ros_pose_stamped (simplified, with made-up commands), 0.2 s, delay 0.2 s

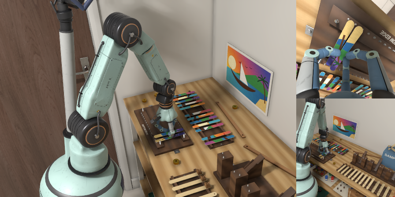R 305 125 813, 0 0 -100, -1 100 0, 10, tips 0 -22 134, 7 5 132, -7 5 132. Base. Camera -3 -901 1691, 19 82 -54, 95 -28 -10
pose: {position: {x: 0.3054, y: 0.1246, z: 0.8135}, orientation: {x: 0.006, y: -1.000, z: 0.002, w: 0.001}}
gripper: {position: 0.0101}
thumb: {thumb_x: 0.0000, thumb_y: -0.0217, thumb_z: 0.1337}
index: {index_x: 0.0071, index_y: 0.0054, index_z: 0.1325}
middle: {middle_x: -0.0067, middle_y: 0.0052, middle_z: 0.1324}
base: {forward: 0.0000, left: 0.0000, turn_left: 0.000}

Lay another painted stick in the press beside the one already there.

pose: {position: {x: 0.3050, y: 0.1254, z: 0.8066}, orientation: {x: 0.006, y: -1.000, z: 0.002, w: 0.001}}
gripper: {position: 0.0000}
thumb: {thumb_x: 0.0000, thumb_y: -0.0165, thumb_z: 0.1310}
index: {index_x: 0.0035, index_y: 0.0021, index_z: 0.1293}
middle: {middle_x: -0.0031, middle_y: 0.0019, middle_z: 0.1292}
base: {forward: 0.0001, left: 0.0000, turn_left: 0.000}
